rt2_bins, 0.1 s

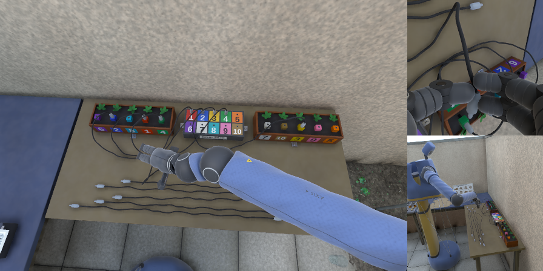R 670 -80 169, 34 57 -74, 15 75 65, 0, tips 0 -12 158, 15 7 158, -15 14 160. Base. Camera 423 -278 927, 40 2 -91, 2 -100 -1

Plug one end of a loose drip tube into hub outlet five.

0 130 113 129 143 134 104 255 128 128 128 128 128 128 128 128 128 128 128 128
